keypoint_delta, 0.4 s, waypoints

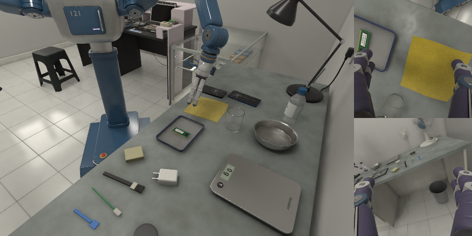R -646 365 532, 83 11 -54, -54 37 -76, 126, tips 0 -75 146, 12 74 147, -12 74 147. L 86 426 710, -23 97 -8, 26 14 95, 126, tips 0 75 145, 12 -74 147, -12 -74 147. Camera 1316, 1 61 79, 100 -2 0

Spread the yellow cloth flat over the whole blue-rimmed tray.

R500500500i500500500m500500500 L517495492584488506521526528
